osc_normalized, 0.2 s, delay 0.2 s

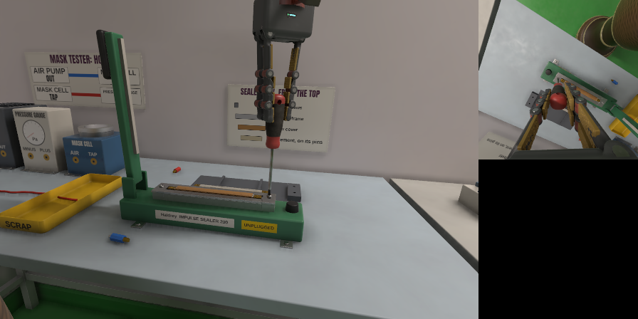R 444 -400 251, 1 1 -100, -33 94 0, 31. Base. Camera -34 -313 296, 96 -4 -29, -4 -100 3

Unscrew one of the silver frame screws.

[0.010, -0.006, 0.000, -0.004, -0.011, 0.714, 1.00, 0.000, 0.000, 0.000]
